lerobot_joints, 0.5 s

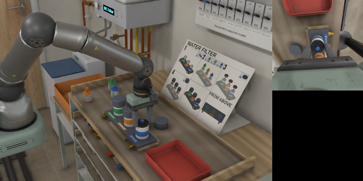R joints 77 42 56 103 -41 58 -95, 446 -311 100, 0 0 -100, -100 0 0, 48. Torso joints 524. Camera -64 -1145 752, 44 76 -47, 86 -50 0
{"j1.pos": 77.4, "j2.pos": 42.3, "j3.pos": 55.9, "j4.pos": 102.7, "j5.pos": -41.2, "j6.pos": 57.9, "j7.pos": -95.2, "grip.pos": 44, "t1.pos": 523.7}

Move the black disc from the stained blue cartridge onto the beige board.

{"j1.pos": 78.4, "j2.pos": 40.4, "j3.pos": 57.4, "j4.pos": 101.6, "j5.pos": -39.0, "j6.pos": 60.4, "j7.pos": -96.7, "grip.pos": 35, "t1.pos": 523.7}
